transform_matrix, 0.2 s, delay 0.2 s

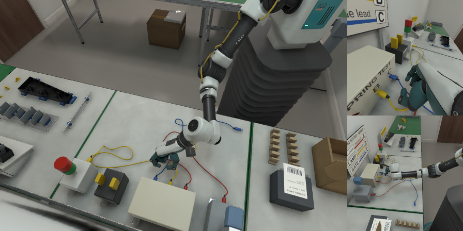R 469 -591 868, 46 -15 -88, -26 -97 3, 10, tips 17 29 107, 17 65 108, 6 43 73, -10 41 64, -22 40 57. Base. Camera 704 -566 1587, -55 3 -83, 6 100 0
matrix: 0.849 -0.257 0.461 0.469 -0.213 -0.966 -0.147 -0.591 0.483 0.027 -0.875 0.868; gripper: 0.010; thumb: 0.017 0.029 0.107; index: 0.017 0.065 0.108; middle: 0.006 0.043 0.073; ring: -0.010 0.041 0.064; little: -0.022 0.040 0.057
base: 0.000 0.000 0.000

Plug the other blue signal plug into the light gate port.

matrix: 0.865 0.155 0.478 0.417 0.162 -0.986 0.026 -0.477 0.476 0.055 -0.878 0.876; middle: 0.006 0.044 0.074; ring: -0.010 0.040 0.066; little: -0.021 0.040 0.059
